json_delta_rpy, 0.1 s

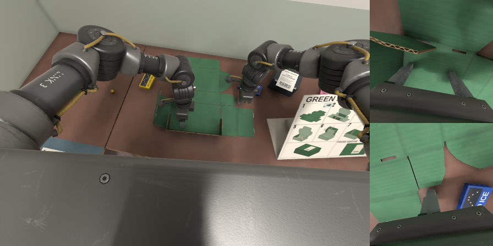R 564 -234 12, 0 -1 -100, 100 -5 0, 0. L 466 31 15, 0 -2 -100, 100 -4 0, 88. Base. Camera 103 3 743, 41 3 -91, 6 -100 0

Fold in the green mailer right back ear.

{"right": {"position": {"x": -0.2, "y": 4.4, "z": 0.0}}, "left": {"grip": 0.81}}
